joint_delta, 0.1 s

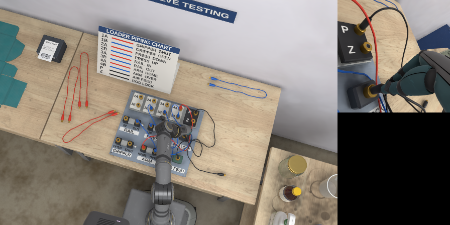R joints -8 16 7 101 -44 64 94, 494 7 91, -7 -4 -100, 51 -86 0, 0, tips 15 35 106, 13 47 106, 6 38 56. Torso joints 495. Base. Camera 30 -19 1957, 28 7 -96, 29 -96 2

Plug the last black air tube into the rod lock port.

R499497501487504508494504t497491498i499506499m500499506 B500500500
